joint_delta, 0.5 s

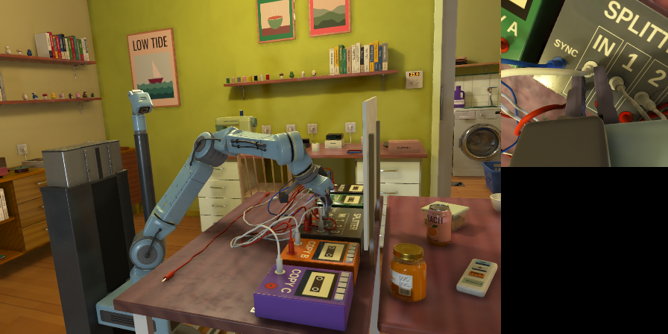R joints -32 34 -62 75 35 89 -98, 665 40 92, 43 36 -83, 65 -76 0, 11. Torso joints 173. Base. Camera 853 -972 392, -37 91 -19, 93 36 -7

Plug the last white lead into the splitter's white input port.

R499505509531519472489489
